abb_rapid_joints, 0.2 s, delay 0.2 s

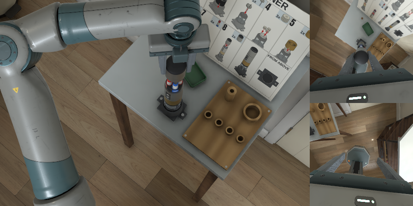R joints 126 20 -80 109 -50 98 -85, 398 -20 330, 0 0 -100, 0 -100 0, 128. L joints -11 122 28 104 124 -96 91, 458 475 295, 0 0 -100, 91 -42 0, 51. Torso joints 618. Camera 202 125 1253, 16 29 -94, 87 -50 -1
T_ROB_R: MoveAbsJ [126.2,19.7,-80.0,109.2,-50.1,97.7,-84.6], vmax, fine, tool0;
T_ROB_R: g_MoveTo 128.0;
T_ROB_L: MoveAbsJ [-10.9,121.7,28.2,103.6,123.8,-95.7,91.4], vmax, fine, tool0;
T_ROB_L: g_MoveTo 50.7;
Set_torso [617.6];

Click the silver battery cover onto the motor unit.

T_ROB_L: MoveAbsJ [-11.9,119.8,26.8,107.0,121.3,-92.6,93.0], vmax, fine, tool0;
T_ROB_L: g_MoveTo 39.3;
